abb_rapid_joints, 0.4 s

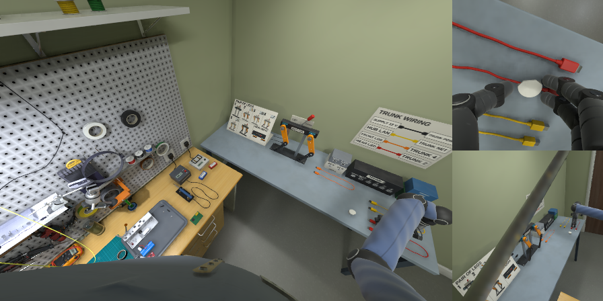R joints 27 18 33 63 71 -96 164, 686 -758 28, 11 6 -99, 3 100 7, 43, tips 0 -33 176, 15 32 178, -15 32 178. Torso joints 903. Base. Camera 132 17 959, 65 22 -73, 32 -95 -1
MoveAbsJ [27.4,17.9,32.6,62.8,71.1,-95.8,164.1], vmax, fine, tool0;
g_MoveTo 43.3;
Set_thumb [0.0,-33.5,176.1];
Set_index [15.2,32.3,178.4];
Set_middle [-15.2,32.4,178.4];
Set_torso [903.5];
Set_base [0.0,0.0,0.0];

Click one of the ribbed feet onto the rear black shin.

MoveAbsJ [27.3,17.9,32.5,62.9,71.2,-95.8,164.1], vmax, fine, tool0;
g_MoveTo 32.1;
Set_thumb [0.0,-28.0,176.9];
Set_index [15.2,24.3,178.4];
Set_middle [-15.2,24.8,178.4];
Set_base [-0.1,0.0,0.0];
